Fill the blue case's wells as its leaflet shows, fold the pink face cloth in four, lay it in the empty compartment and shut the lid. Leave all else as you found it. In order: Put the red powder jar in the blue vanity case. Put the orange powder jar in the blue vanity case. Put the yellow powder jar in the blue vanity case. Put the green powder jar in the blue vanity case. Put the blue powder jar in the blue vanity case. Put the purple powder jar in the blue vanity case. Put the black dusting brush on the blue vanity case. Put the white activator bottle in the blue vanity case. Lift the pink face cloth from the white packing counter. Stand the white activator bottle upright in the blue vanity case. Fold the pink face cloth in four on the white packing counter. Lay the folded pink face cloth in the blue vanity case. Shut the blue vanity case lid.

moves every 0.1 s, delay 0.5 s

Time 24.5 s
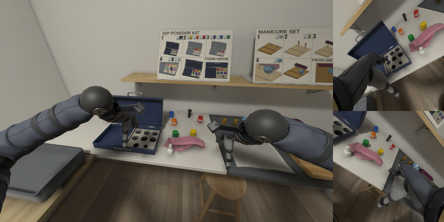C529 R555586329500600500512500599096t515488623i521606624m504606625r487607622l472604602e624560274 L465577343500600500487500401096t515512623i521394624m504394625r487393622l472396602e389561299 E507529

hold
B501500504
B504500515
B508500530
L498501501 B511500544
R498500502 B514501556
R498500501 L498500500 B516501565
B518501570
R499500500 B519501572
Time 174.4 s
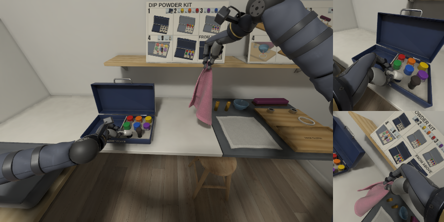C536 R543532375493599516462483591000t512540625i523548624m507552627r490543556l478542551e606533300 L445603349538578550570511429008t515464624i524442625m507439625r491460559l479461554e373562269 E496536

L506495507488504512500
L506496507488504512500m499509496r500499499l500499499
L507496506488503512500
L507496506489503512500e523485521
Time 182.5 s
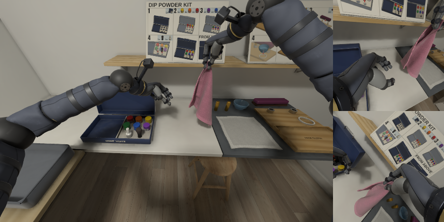C536 R543532375493599516462483591000t512540625i523548624m507552627r490543556l478542551e606533300 L504567364571570497495501400030t515476624i524431625m506431625r490460566l479461560e402555299 E496536

L514505500503484494500m500501500
L515506501504484494500t500499500
L515506501504484494500m500501500e525511509
L515506501504484495500
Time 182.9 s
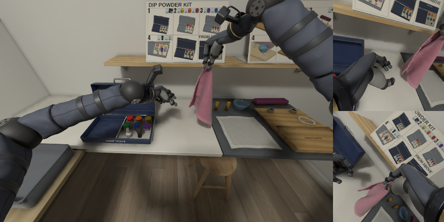C536 R543532375493599516462483591000t512540625i523548624m507552627r490543556l478542551e606533300 L511570366576563518522502402029t515475624i524431625m506431625r490460566l479461560e407558302 E496536

L515505500504483495500i500501500m500501500
L516506501504484495500
L517508504504486496500
L518510508503488497500e535507505
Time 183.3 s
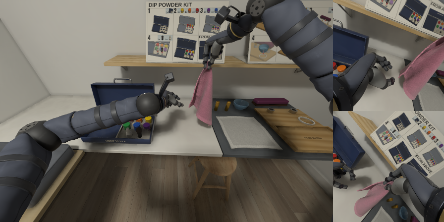C536 R543532375493599516462483591000t512540625i523548624m507552627r490543556l478542551e606533300 L517572367574555539544504410027t515474624i524432625m506432625r490460566l479461560e416564306 E496536

L517510511502493499500e527504503
L515509512501497500500e520501502
L512508512
L510507510
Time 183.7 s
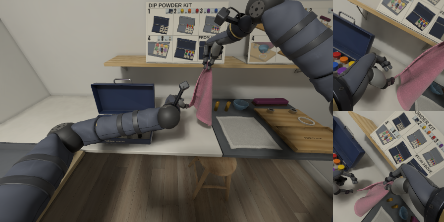C536 R543532375493599516462483591000t512540625i523548624m507552627r490543556l478542551e606533300 L523575368567548557562505422026t515474624i524433625m506432625r490460566l479461560e427568309 E496536

L506505506
hold
hold
Lt500496500i500504500m500504500
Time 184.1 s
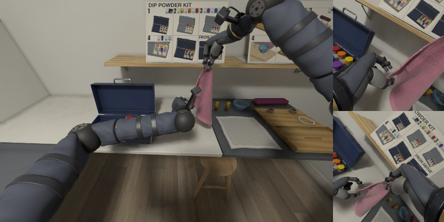C536 R543532375493599516462483591000t512540625i523548624m507552627r490543556l478542551e606533300 L530579374562545564569506428026t515474624i524433625m506432625r490460566l479461560e440570310 E496536

Lt500495500i500505500m500505500
Lt500495500i500505500m500505500
Lt500496500i500505500m500505500
Lt500496500i500505500m500505500
Lt500496500i500505500m500505500
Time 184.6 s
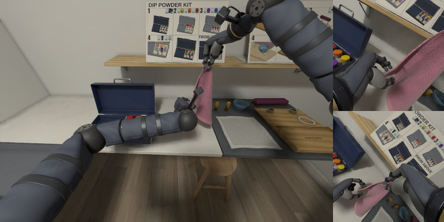C536 R543532375493599516462483591000t512540625i523548624m507552627r490543556l478542551e606533300 L532580375562545564569506428026t515474624i524433625m506432625r490460566l479461560e442571310 E496536

Lt500495500i500506500m500505500
Lt500495500i500506500m500505500
Lt500495500i500506500m500505500
Lt500495500i500506499m500505500
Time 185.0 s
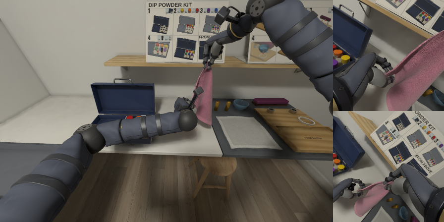C536 R543532375493599516462483591000t512540625i523548624m507552627r490543556l478542551e606533300 L532580375563545564569506428013t515468624i524440626m506439625r490460566l479461560e442570310 E496536

Lt500494500i499507499m500506500
Lm500507499
Lt501479492i496510496m499510494r500500499l500500499
Lt504461481i494518492m497519488r500500497l501500497
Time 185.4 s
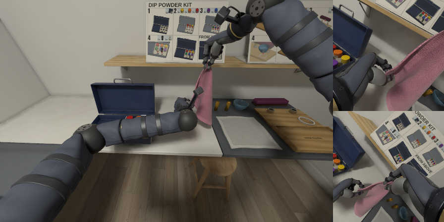C536 R543532375493599516462483591000t512540625i523548624m507552627r490543556l478542551e606533300 L532580375563545564569506428001t515462625i524446626m506446626r490460566l479461560e442570310 E496536

Lt507450469i492524487m496524483
Lr500500497l501499497
Lt507451470r500500497l501500497
Ll500500498
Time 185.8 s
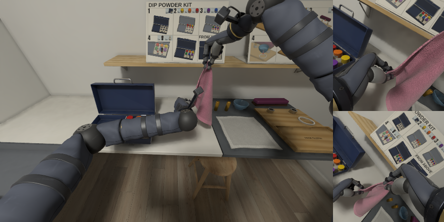C536 R543532375493599516462483591000t512540625i523548624m507552627r490543556l478542551e606533300 L532580375563545564569506428000t515463626i525450626m507448628r490460566l479461560e442570310 E496536

Lr500500497l500500498
Ll500500498
Lr500500497l500499498
Ll500499498
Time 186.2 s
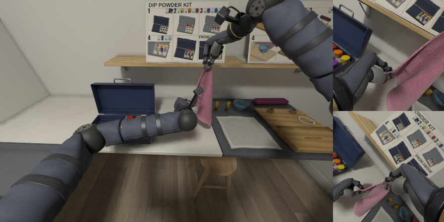C536 R543532375493599516462483591000t512540625i523548624m507552627r490543556l478542551e606533300 L532580375563545564569506428000t515461625i524451625m507448626r490460562l479461556e442570310 E496536

Lr499499498
Ll500499499
R500501499500498500500 L498500499500501501500
R501504497501495500500 L493500498499504503500r500499499l500499499
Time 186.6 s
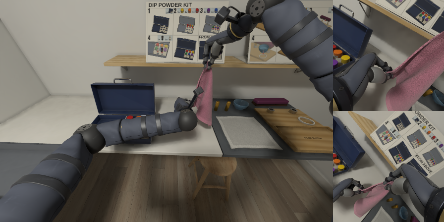C536 R543532375493599516462483591000t512540625i523548624m507552627r490543556l478542551e606533300 L532580375562545564569506428000t515461625i524451625m507448626r491460559l479461553e442570310 E496536

R501508495501491499500 L486501497499507507500
R502511493501486499500 L480501496499510510500r500498499
R503514491501483499500 L477502494498512512500e466487497
R504515490501482499500 L476501493498513513500e463484495
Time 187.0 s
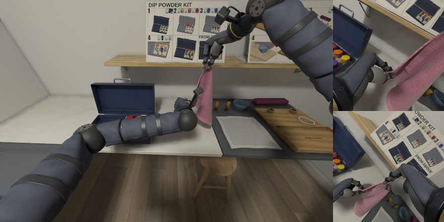C536 R543532375493599516461483590000t512540625i523548624m507552627r490543556l478542551e606533300 L531580375563545563569506428000t515461625i524451625m507448626r490459557l478459551e441570310 E496536

R504513489501482499500 L477498491499513513500e467483494
R505511487501482499500 L478494488499513513500e470481493
R505508485502482499500 L480490487499513513500e471477492
R506506482502482499500 L483486485499513513500e475476492
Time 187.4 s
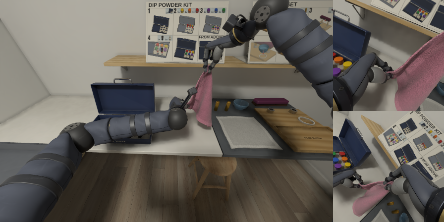C536 R544537372492598516444482581000t512540625i523548624m507552627r490543556l478542551e610538298 L524581373564555554557513419000t515461625i524451625m507448626r490457556l478458551e430567309 E496536

R506505481501482499500 L485484483498513513500
R507504481501482499500 L486482483498513513500
R507505481501482499500 L488482483499513513500
R507506482501483499500 L491482483499512512500
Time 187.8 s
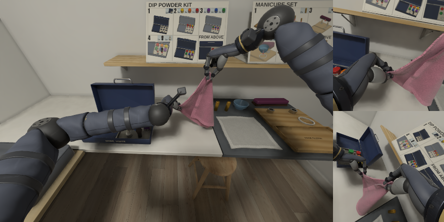C536 R546542367489598515427482566000t513540625i523548624m507552627r490543556l478542551e613542297 L515580368562567542539520410000t515460625i524451625m507449626r490457556l478458551e419562307 E496536

R506508482500484499500 L493483484498511512500
R506509483500484498500 L496483484498511512500m497523485
R506510483501484498500 L497484484498511511500
R505510484501485499500 L498485485498511511500t507453471e499478494
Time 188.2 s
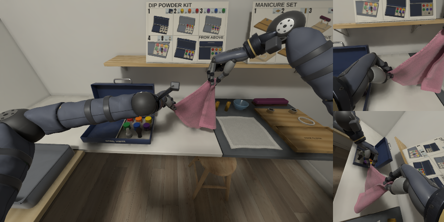C536 R549544358486598515410482540000t513540625i523548624m507552627r490543556l478542551e618547293 L508573360553580528514524404000t515460625i524451625m507449626r490457556l478458551e408549302 E496536

R505510484501485499500 L498485485498511511500
R506510484501485499500 L498484485499511511500
R506510484501485499500e504503495 L498485485499511511500
R505509484501486499500e505502494 L499485485500511511500
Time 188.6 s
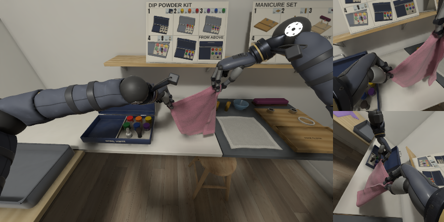C536 R551548351485598513403483517000t513540625i523548624m507552627r490543556l478542551e620550291 L506566352543589518494523403000t515460625i524451625m506449626r490457556l478458551e405540300 E496536

R504510486500487499500 L498488486501510510500
R502513489500488499500 L496493489501509509500
R500516498501491499500 L495502498500507507500
R497518512500495500500 L494511513
